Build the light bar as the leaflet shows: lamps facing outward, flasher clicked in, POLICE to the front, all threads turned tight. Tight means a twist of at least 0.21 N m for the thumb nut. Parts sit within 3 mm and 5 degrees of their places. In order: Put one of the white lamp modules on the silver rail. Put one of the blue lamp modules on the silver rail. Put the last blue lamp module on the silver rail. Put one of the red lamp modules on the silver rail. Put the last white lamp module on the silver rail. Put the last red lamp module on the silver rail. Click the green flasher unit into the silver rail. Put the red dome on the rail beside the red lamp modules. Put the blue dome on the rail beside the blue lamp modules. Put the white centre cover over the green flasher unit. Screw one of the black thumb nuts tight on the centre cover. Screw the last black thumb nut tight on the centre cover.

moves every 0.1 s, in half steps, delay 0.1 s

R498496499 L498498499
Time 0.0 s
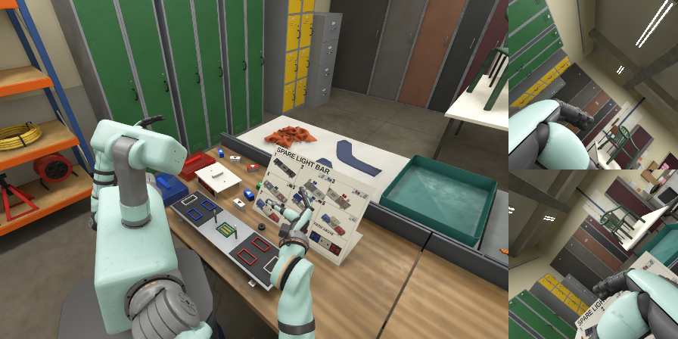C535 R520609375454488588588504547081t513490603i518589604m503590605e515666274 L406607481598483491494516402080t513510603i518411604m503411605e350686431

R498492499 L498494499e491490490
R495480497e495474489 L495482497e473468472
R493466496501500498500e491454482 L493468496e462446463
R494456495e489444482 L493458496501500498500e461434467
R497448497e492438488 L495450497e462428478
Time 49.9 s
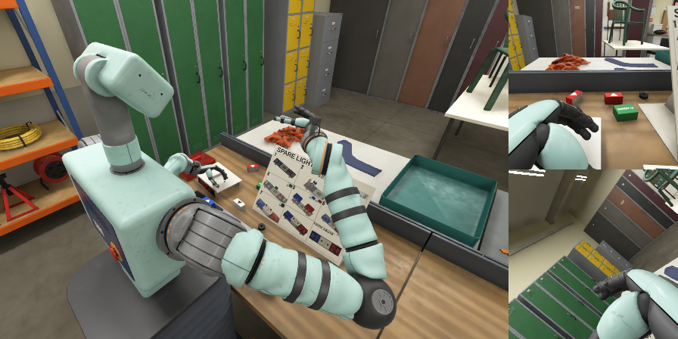C535 R524572419424488564564504577081t513490603i518589604m503590605e552617313 L466677487567570474464499407053t512494604i518428606m503428605e380668422

L541514590502462496500e551498540
L543514589500462497500e555494541
L543514589500464497500e557492543
L543514592502464496500e557486545
L541516590502464496500e560482546
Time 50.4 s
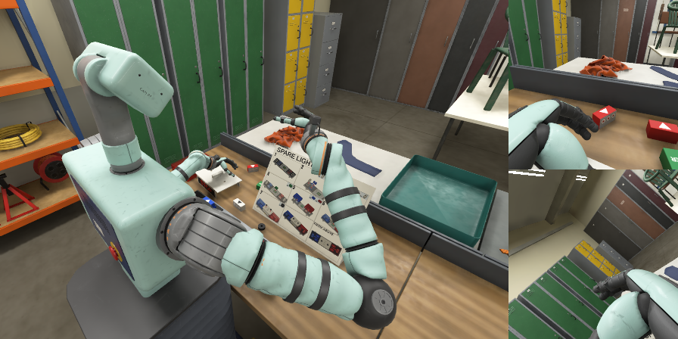C535 R524572419424488564564505577081t513490603i518589604m503590605e552617313 L477681510574567495494499400053t512494604i518428606m503428605e395665435

L541512587502464496500e564476544
L537510575502468496500e558474541
L531510562503474497500e553476533
L521506543503480497500e540480525
L513502529501486499500e525482521
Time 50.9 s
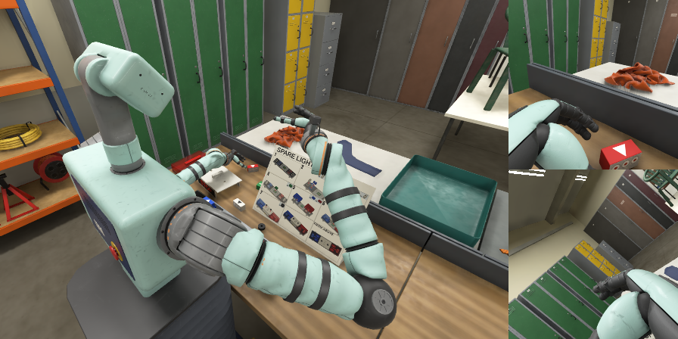C535 R524572419424488564564505577081t513490603i518589604m503590605e552617313 L487685530575564515520499402053t512494604i518428606m503428605e408659445

L505500514e512488513
hold
hold
L513508502t500496500i500502500m500503500
L527522505t500494500i500504500m500505500
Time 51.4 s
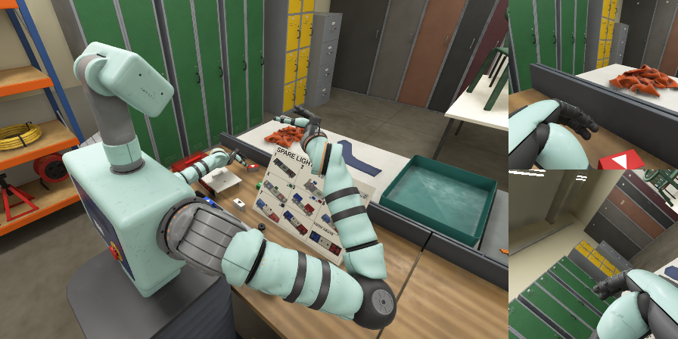C535 R523571419424488564564504577081t513490603i518589604m503590605e552617313 L490687532575564517522500403050t512492604i518429606m503429605e411657447

L531530507t500494500
L528530506t500495500i500504500m500505500
L520524503t500496500i500505500m500505500
L510518502t500496500i500505500m500505500
R496496498 L503508500t500496500i500505500m500505500
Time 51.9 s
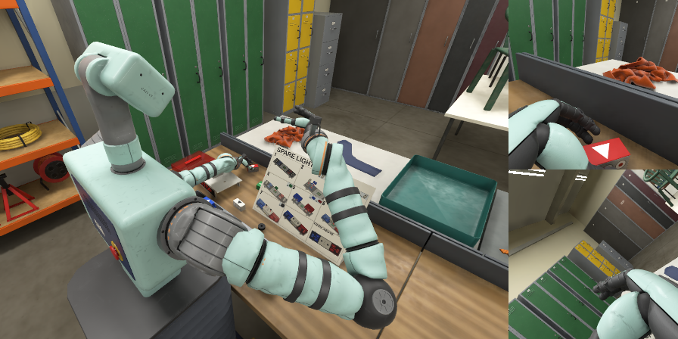C535 R524572419424488564564504577081t513490603i518589604m503590605e552617313 L496694534575564517522500403036t513485604i518436606m503437605e419653450

Lt500496500i500506500m500504500
Lt500496500i500506500m500504500
Lt500496500i500506500m500504500
Lt500496500i500506500m500504500
Lt500496500i500506500m500504500
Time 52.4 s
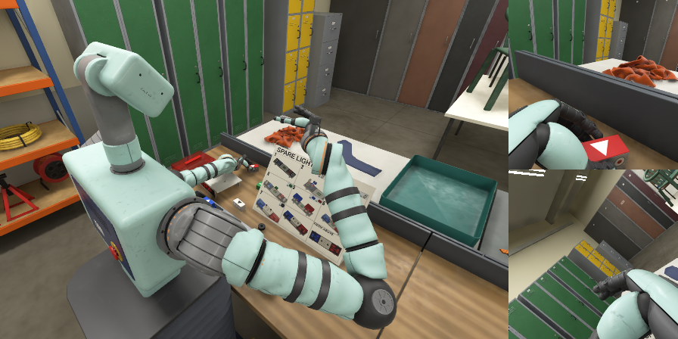C535 R524571419424488564564504577081t513490603i518589604m503590605e552617313 L496694534575564517523500403025t513480604i518443606m503443605e419653450

Lt500501500i500502499m500504500
Lt500501500i500501499m500505500
Lt500494499i500505499m501500500
Lt501488498i500507499
L497494497t501484497i499510498m500501499
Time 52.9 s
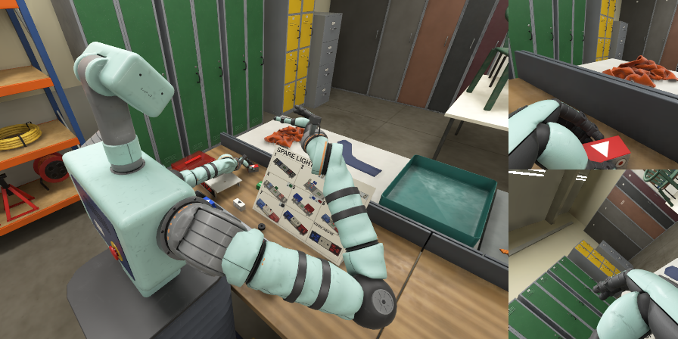C535 R524571419424488564564504577081t513490603i518589604m503590605e552617313 L496694534575564517523500403023t513480605i518446606m504444605e419653450

L497478489m500503498
L495458477500502500500i499511497m500505498
L492448450501506499500e455528479
L490444422501510499500e437532477
L489448406500512497500e439532470
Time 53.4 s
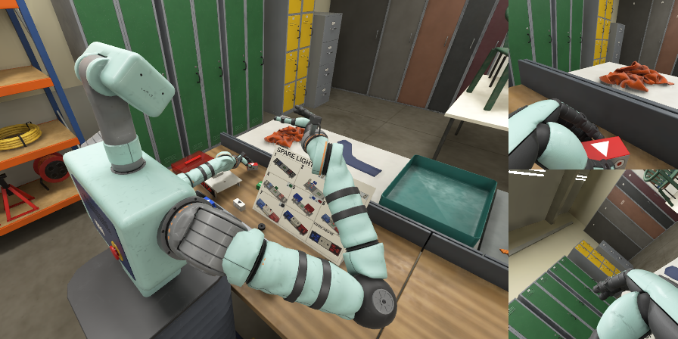C535 R524571419424488564564504577081t513490603i518589604m503590605e552617313 L495684523575564515519500402021t512479605i518446606m504445605e410659444

L489454401500512497500e450530459
L489456398499514499500e452524463
L489458398499514499500e451518472
L490458399500514497500e460516466
L490458399500514497500e469514461
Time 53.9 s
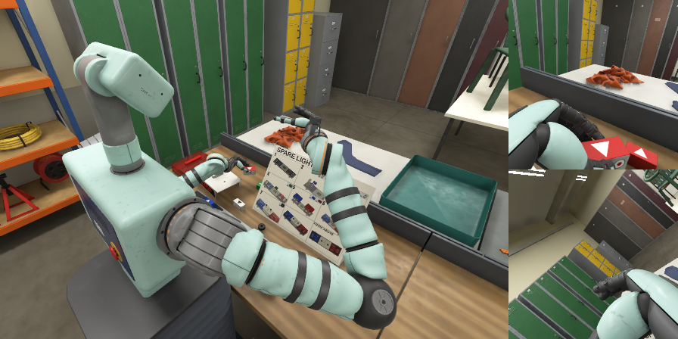C535 R524572419424488564564504577081t513490603i518589604m503590605e552617313 L492672496577563506508500400021t512479605i518446606m504445605e397666434

L489458398499514499500e465508475
L489458398499512499500t503486496m500503499e470508476
L490460396500514497500e480510464
L490462396500516497500e478506474
L492468395500518500500e476502487
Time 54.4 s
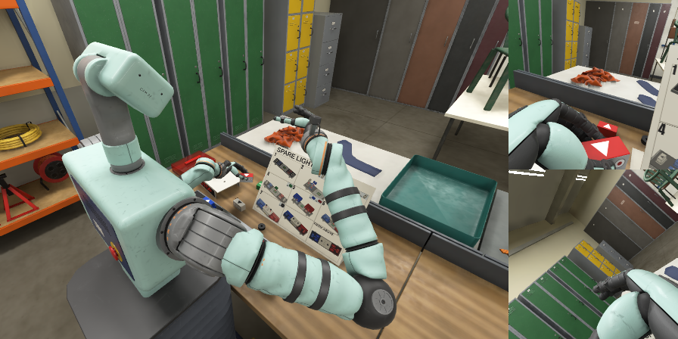C535 R524571419424488564564504577081t513490603i518589604m503590605e552617313 L490662467579562497495500400021t513479605i518446606m504445605e390668425

L495476395500518500500e481502480
L497484392499520499500e485504470
L499488391499524499500
L502496391499526499500
L505502391500526500500
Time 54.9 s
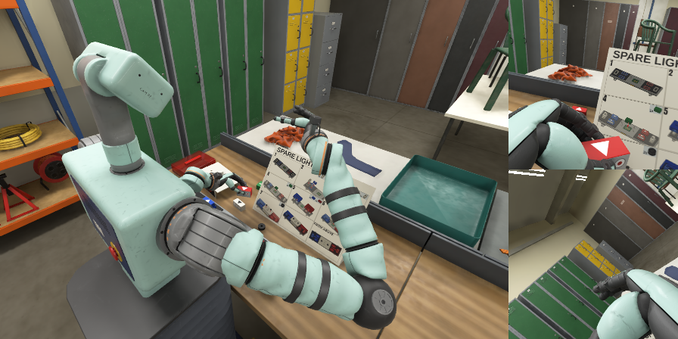C535 R524571419424488564564504577081t513490603i518589604m503590605e552617313 L489658437577561481476500403021t513479605i518446606m504445605e386669417

L505506391500528500500e491500484
L506508393499528501500e492500491
L506512393499530501500e496500490
L506518395500532500500e497500494
L506532401500532500500e496500507
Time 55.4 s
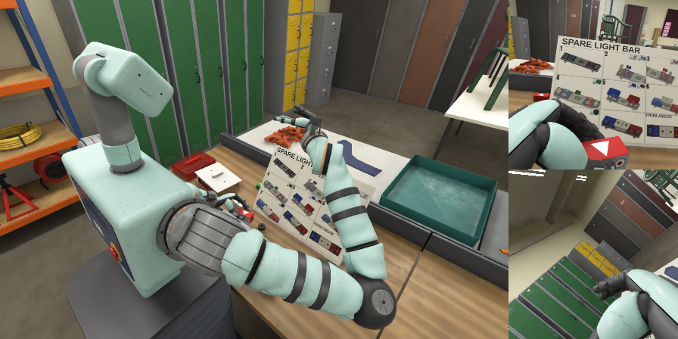C535 R524572419424488564564504577081t513490603i518589604m503590605e552617313 L491662408569562463452500412021t513479605i518446606m504445605e384669412

L507546408500534503500e498498516
L505556429501532504500e497498514
L501558452503526503500e497498520
L499548473501516501500e497498523
L499534490
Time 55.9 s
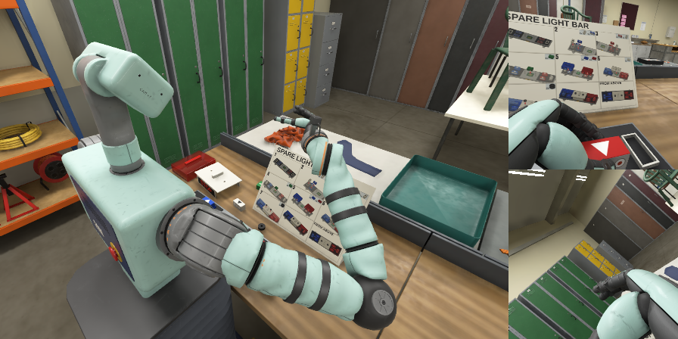C535 R524572419424488564564504577081t513490603i518589604m503590605e552617313 L493676390557564448432500426021t513479605i518446606m504445605e383669416

L499518496500504500500
L497504497500502500500i500512496
hold
hold
L499498501
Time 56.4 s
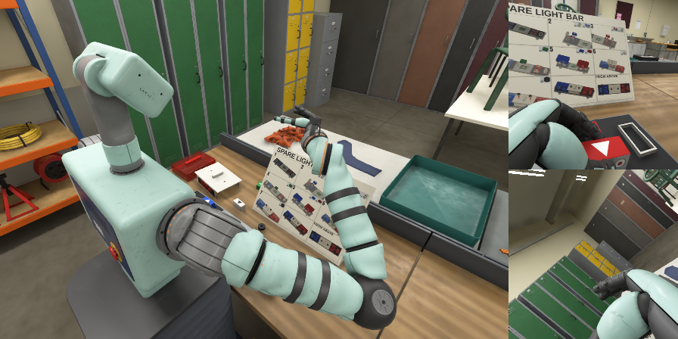C535 R524572419424488564564504577081t513490603i518589604m503590605e552617313 L493678390556564448431500427021t513480605i519446606m504445605e383669417

L499502501496496496500
L497506503493494493500
L496506501496496496500
L497506500
L497506500
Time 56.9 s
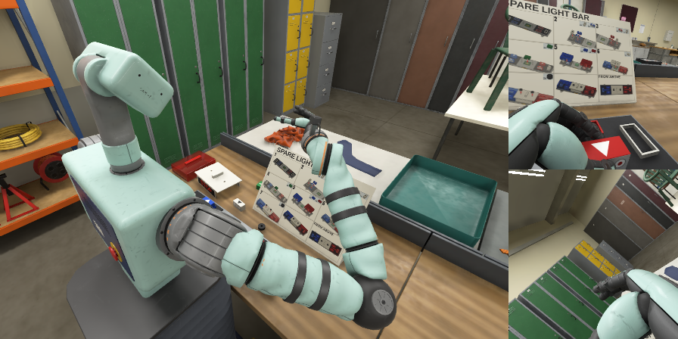C535 R524571419424488564564504577081t513490603i518589604m503590605e552617313 L493680390559561447434500425021t513480605i519446606m504445605e381669415

L497506500
L497506500
L497506500
L497506500
L497506500
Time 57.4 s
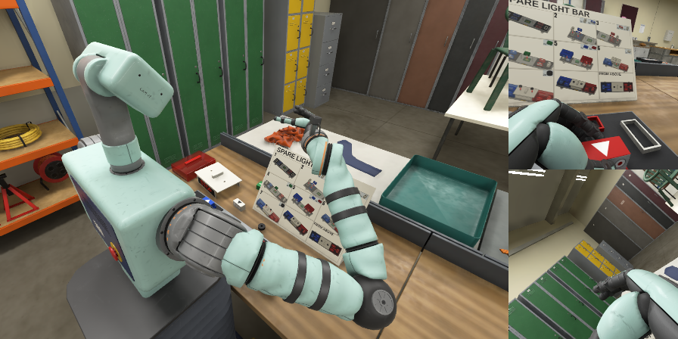C535 R524572419424488564564504577081t513490603i518589604m503590605e552617313 L493683390559561447434500425021t513480605i519446606m504445605e380669415

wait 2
L497498500
hold
Lt501490498i499509497m500502500
L497496500t500497499i500503499m500501500
L497494500t500501500i500499500m500499500
L497492500t500501500i500499500
L497490500t500501500i500498500m500498500
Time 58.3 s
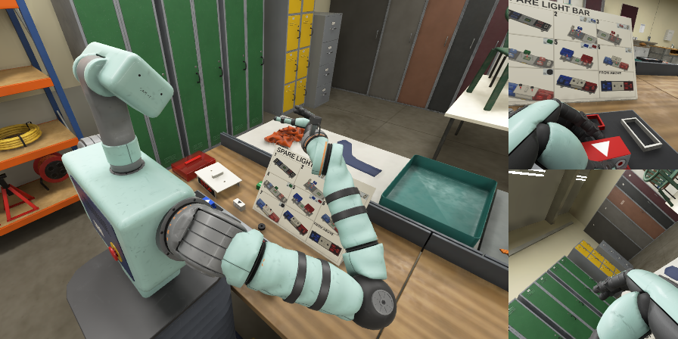C535 R524572419424488564564504577081t513490603i518589604m503590605e552617313 L493682390559561447434500425025t513482605i519445606m504444605e380669415

L497482500t500502500i500498500m500497500
L497472500t500505500i500493500m500494500
L497462500t500510500i500487500m500489500e508502503
L497460503t500509500i499487499m500489500e510502505
L492460521500496500500t500506500e503500506
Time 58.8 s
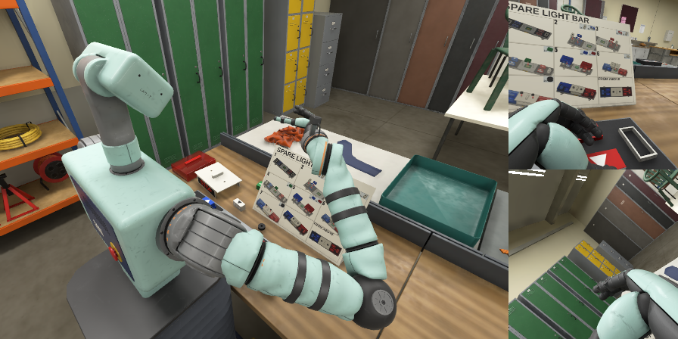C535 R524572419424488564564504577081t513490603i518589604m503590605e552617313 L492676390559561447434500425044t513490605i519433606m503433605e382669415

L486460543501492501500t500502500e494496511
L477462569501488501500i500499500e484494521
L469466590501484501500e475492529
L466468598503482503500e474490533
L467470600503482503500e476488533
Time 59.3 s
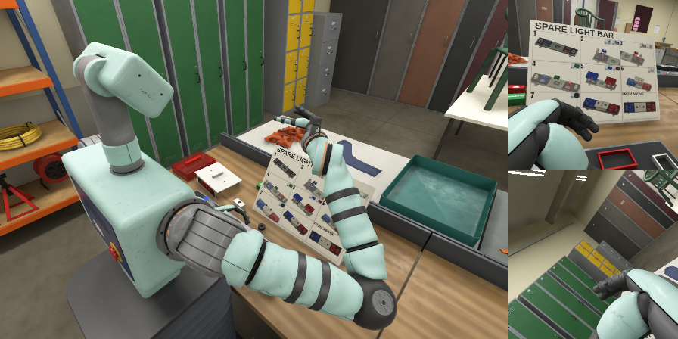C535 R524572419424488564564504577081t513490603i518589604m503590605e552617313 L486666410564563455443499418049t513492605i518429605m503430605e377667422

L469470601503482503500e478486535
L467470600503480503500e479486539
L467470600503480503500e480484540
L467472600503480503500e482482539
L467472600503482503500e483478541
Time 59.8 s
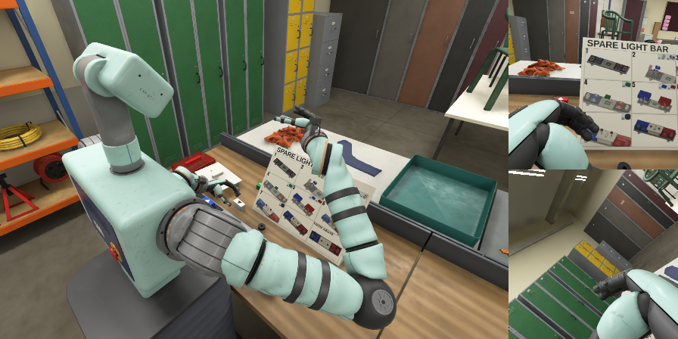C535 R524572419424488564564504577081t513490603i518589604m503590605e552617313 L477658441569566469459499409049t513492605i518430605m503430605e371663433

L467472600504482504500e483476543
L467470600504480504500e486474543
L470470600501480504500
L469472598501482504500
L469472595503482503500
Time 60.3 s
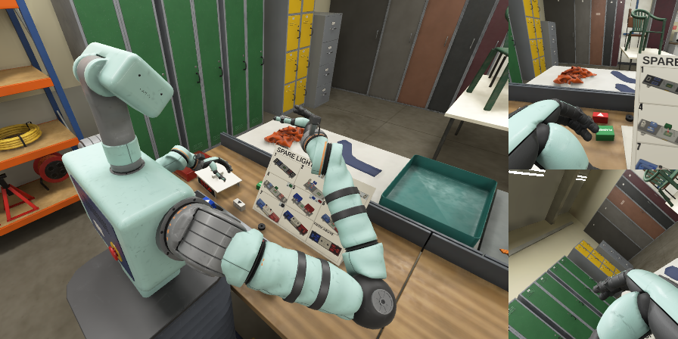C535 R524571419424488564564504577081t513490603i518589604m503590605e552617313 L469651469570569482475500403049t513492605i518430605m503430605e367655445

L472474584501484501500
L478478570501486501500
L484484550503488503500
L489488532
L492492515501496501500
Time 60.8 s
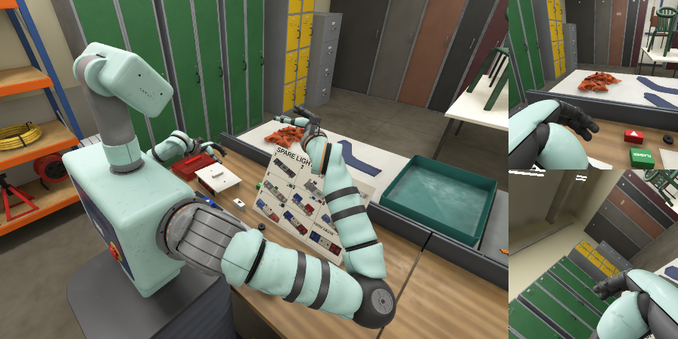C535 R524571419424488564564504577081t513490603i518589604m503590605e552617313 L465647485570571489485500401049t513492605i518430605m503430605e365650452

L496496504500498500500
hold
hold
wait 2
L500498497
hold
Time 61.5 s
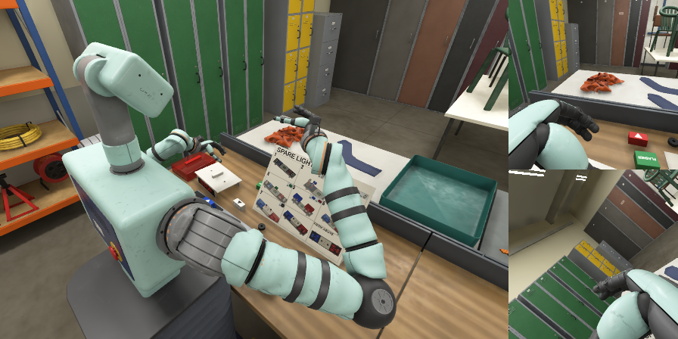C535 R524571419424488564564504577081t513490603i518589604m503590605e552617313 L465647485570571489485500401049t513492605i518430605m503430605e365650452

hold
hold
R497496497501500501500
R493494498501496510500
R489490500499490525500e500504506
R486486500500484544500e498504504
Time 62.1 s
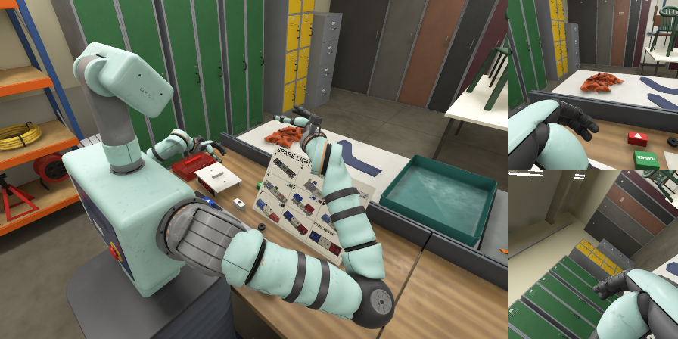C535 R522570419424480561561510579081t513490603i518589604m503590605e552618314 L465647485570571490485500401049t513492605i518430605m503430605e365650452

R485480495501478562500e497510506
R487474495499470581500e497518511
R494472497497464599500e495522515
R506470500495458614500e492524518
R518476505492452629500e491526520
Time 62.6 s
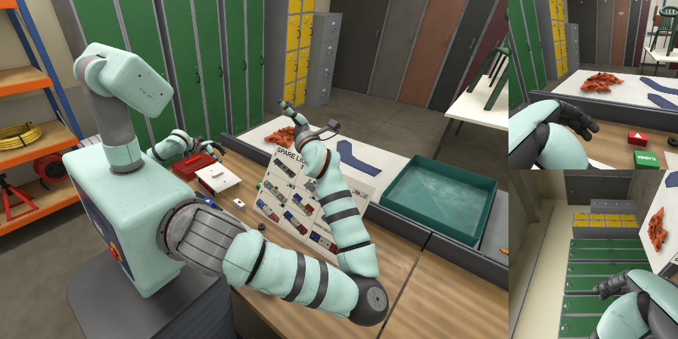C535 R522562418449425542509544589081t513490603i518589604m503590605e551622317 L465647485570571490485500401049t513492605i518430605m503430605e365650452

R532490511489448640500e489530521
R546508520486444651500e488532522
R556530530484440661500e487532524
R557556540485440668500e485530525
R548584548485444671500e485530525
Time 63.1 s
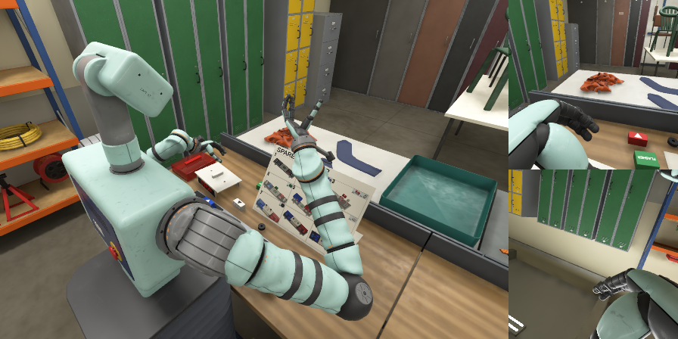C535 R538568426550432553423493563081t513490603i518589604m503590605e547631323 L465647485570571490485500401049t513492605i518430605m503430605e365650452

R532608552484448672500e485528525
R510626551482456671500e484528524
R487636545481466666500e482526525
R466640537480476659500e481524524
R448638527477486648500e482522522
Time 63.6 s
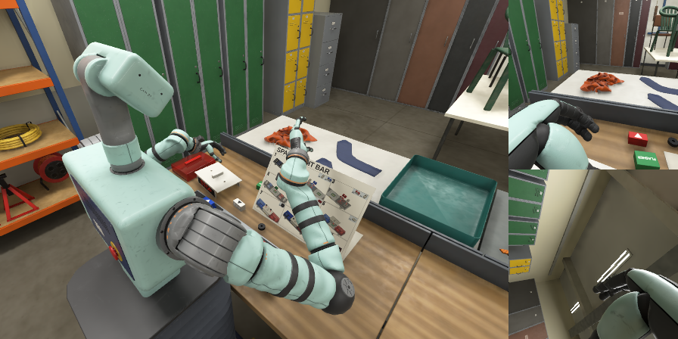C535 R539607440545542579493414550081t513490603i518589604m503590605e542639330 L465647485570571490485500401049t513492605i518430605m503430605e365650452

R434626515473494635500e484518521
R428612505471500621500e485516519
R427596495469504604500e487514518
R430580489468506585500e488512517
R437564485471508568500e490510515
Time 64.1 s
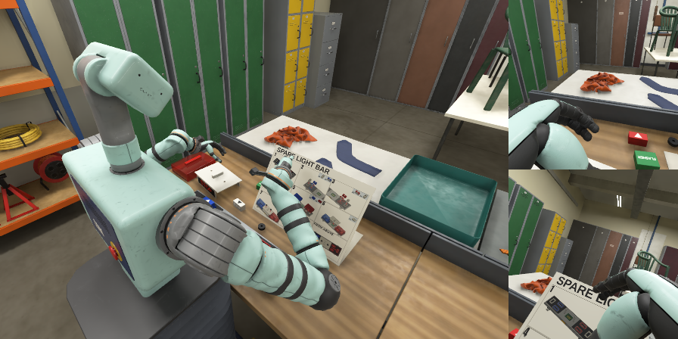C535 R518639441476575562566466567081t513490603i518589604m503590605e537645335 L465647485570571489485500401049t513492605i518430605m503430605e365650452

R447546484476508553500e491506511
R459532486481506538500e493504510
R476518489487504524500e496502507
R489508494494502511500
R497500497497500503500
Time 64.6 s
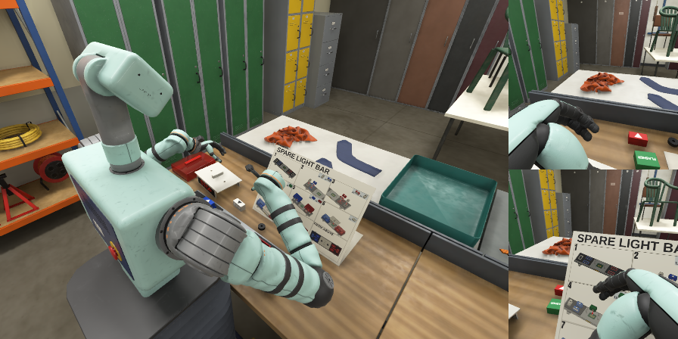C535 R508647439455573552576500565081t513490603i518589604m503590605e535646337 L465647485570571489485500401049t513492605i518430605m503430605e365650452

L500496497
hold
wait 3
R499494496
hold
hold
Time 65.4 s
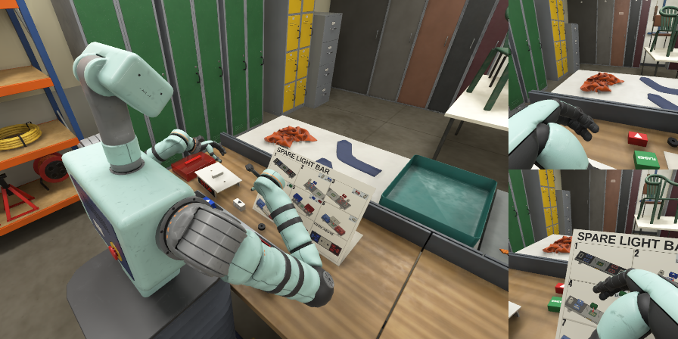C535 R508647438455573551576500565081t513490603i518589604m503590605e535646337 L465647485570571489485500401049t513492605i518430605m503430605e365650452

hold
R491512505t500505501i500495501m500494500
R481532515t500511501i500489501m500489500
R471550525t500511501i500488501m500488500
R464564531t500512500i500489500m500488500
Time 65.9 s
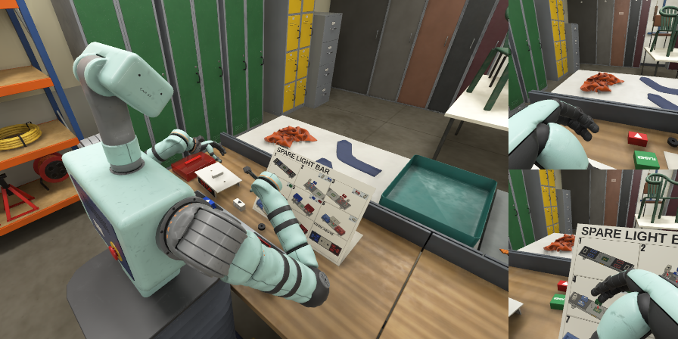C535 R505654442455573551576500566068t513499605i518579606m503580605e531650339 L465647485570571489485500401049t513492605i518430605m503430605e365650452

R459572536t500506500i500497500m500498500
R458576537t501522499i500487500m500493500
R458576537t500502500i500498500m500497500e460522521
R459572536t501515498i500490499m500493499e463518524
R465562530t499493500i500504500m500499500e465516522
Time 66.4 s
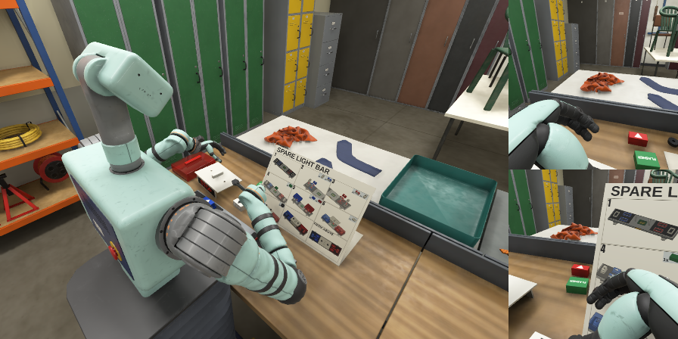C535 R493675453455573551575500566044t513513605i518568606m504571605e519657345 L465647485570571489485500401049t513492605i518430605m503430605e365650452

R472550523m500501500e470512518
R480536516503500500500i500505500e478508512
R486522508
R493510501t500498500
hold
